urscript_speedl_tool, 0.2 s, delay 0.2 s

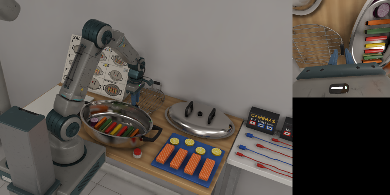R -19 973 1404, 0 100 -1, -46 -1 -89, 23. Base. Camera 1067, 2 56 83, 100 -4 0

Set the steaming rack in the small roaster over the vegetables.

speedl(in_tool([-0.001, 0.000, 0.041, 0.00, 0.00, 0.00]), a=5)
rq_move(202)
set_base([0.000, 0.000, 0.00])
